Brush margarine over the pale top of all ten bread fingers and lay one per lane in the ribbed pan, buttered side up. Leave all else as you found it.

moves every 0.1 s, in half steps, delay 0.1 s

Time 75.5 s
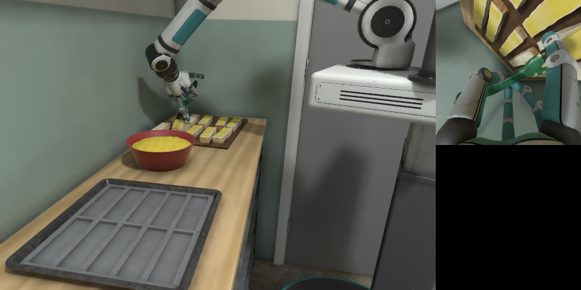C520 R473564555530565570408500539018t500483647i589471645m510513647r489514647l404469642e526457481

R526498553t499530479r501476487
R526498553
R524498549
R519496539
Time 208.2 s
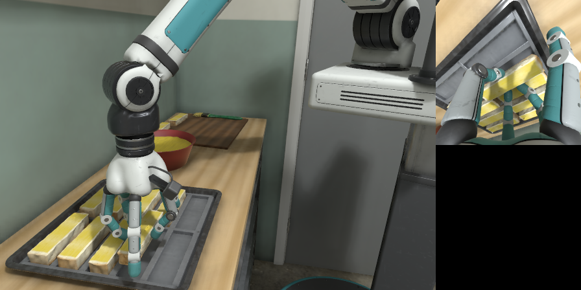C520 R469586365500600500402500518034t500476646i595469642m514520646r485520646l404469642e534456408

R502524501
R502526501
R502524501r502498499
R502514501t500501500m500499500r501499500
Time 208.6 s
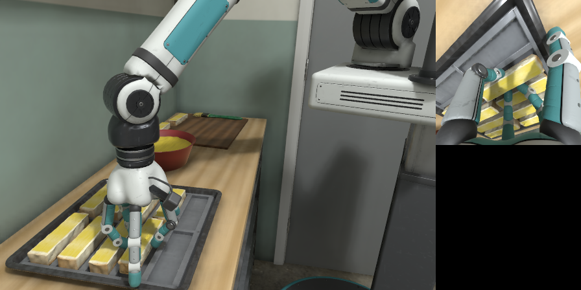C520 R469591365500600500402500518034t500476646i595469642m514520646r485520646l404469642e533460407

R503506503t500499500m500501500r499500500
Rr499501500
Rt500499500m501501500
R503500500t500499500m501502500r499502500
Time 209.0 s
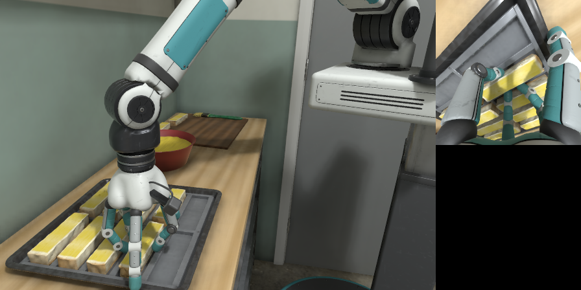C520 R469592365500600500402500518036t500474646i596469642m514521646r484521646l404469642e532460407

Rt500497500m503503500r498503500
Rt500496499m504505500r497505500
Ri499500501r497505500
Rt500499500m503505501r497505501
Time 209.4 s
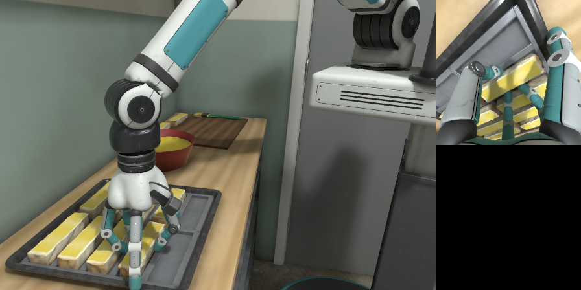C520 R469592365500600500402500518042t500470645i596469642m517523645r482523645l404469642e533460407

R502480501i498500501r497504501
R502452501t500499500i499499500m503504501r497504501l499500499
R501424508t500498501i508497494m501501501r499502501l491497494
R502412520i513496491r500500501l489496492
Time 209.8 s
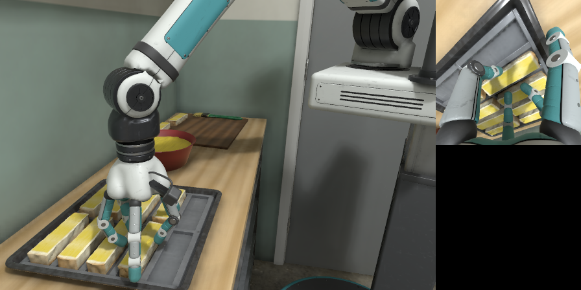C520 R469583365500600500402500518050t500469646i597468641m519527646r480527646l402468640e535454408

R501428545t500498500i512496491r501499500l489497492
R497460578500502500500t500499500i509497493l492497494
R496486601i506498495l494498496
R497496610500502500500l496499497
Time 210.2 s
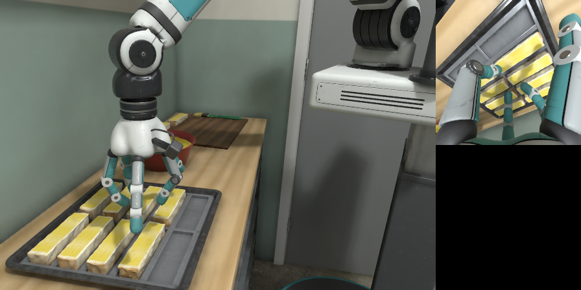C520 R468574380499600500402500518050t500467646i610464631m519527647r480527646l389464631e537444417

R496498611502502501500i502499498
R496498611l499500499
R499498611503502500500i501500499
R499498611
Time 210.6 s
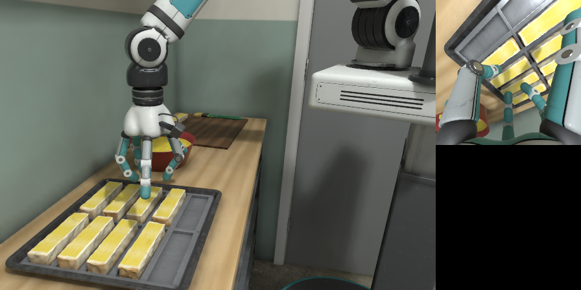C520 R467574405499600500402499520050t500467646i612463629m519527647r480527646l389464631e536439429

R499498611500502500500l498499498
R496498611
R496498611502502501500
R499498611l499500499
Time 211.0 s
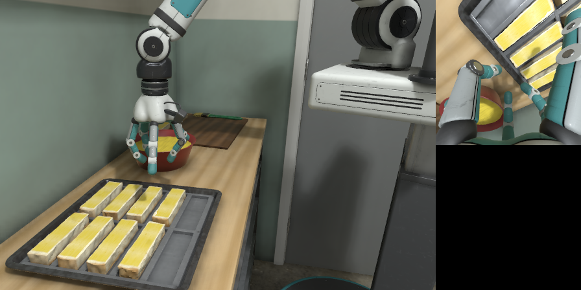C520 R465574432499600500402499521050t500467646i612464629m519527647r480527646l387463629e535437441

R497498610502502501500
R497498610
R499498611502502501500
R499498611502502501500
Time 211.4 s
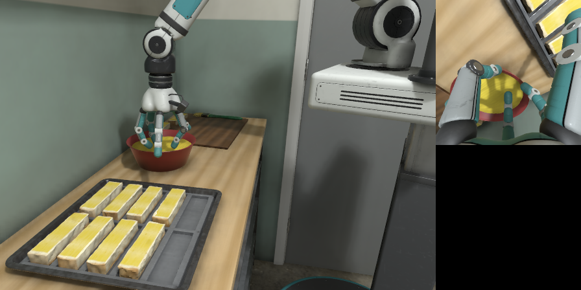C520 R464574453498600500402498522050t500467646i612464629m519527647r480527646l388464630e535436452

R497498610502502501500
R497498610502502501500
R497498612502502501500
R499500611502502501500l498499498
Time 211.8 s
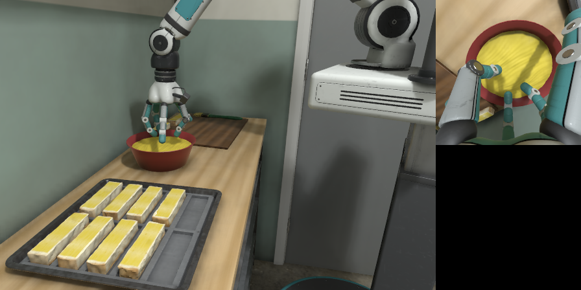C520 R463574477498600500403498523050t500467646i612464629m519527647r480527646l388464630e535438464

R497498610502502501500
R497498610502502501500
R497498610502502501500
R499498611
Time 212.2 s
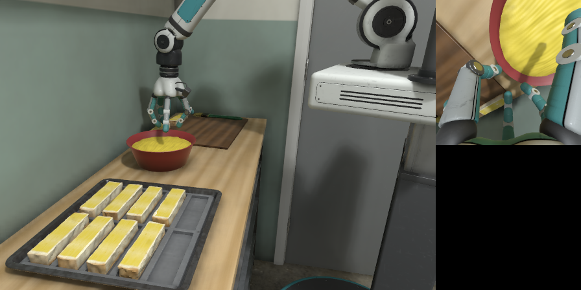C520 R461574504497600500403497525050t500467646i612464629m519527647r480527646l387463629e534442475

R499498611502502501500l501500500
R497498612502504501500
R496498611
R497500610
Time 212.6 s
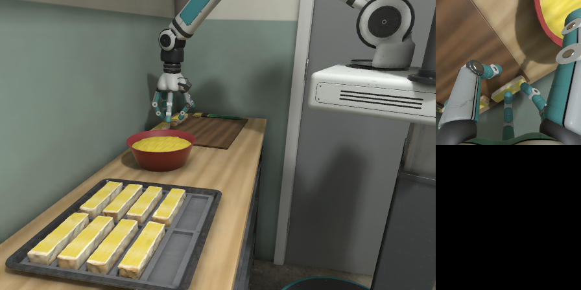C520 R460574526497600501404497526050t500467646i612464629m519527647r480527646l388463629e534449487

R497500610502502501500l499500500
R499498611l500500501
R499498611502502501500l500500501
R497498610
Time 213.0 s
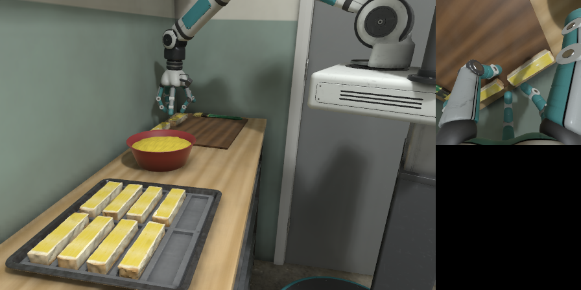C520 R459574550496600501404496528050t500467646i612464629m519527647r480527646l387463629e534461498

R498502602502502501500
R498504592l499500499
R500518565
R500536531
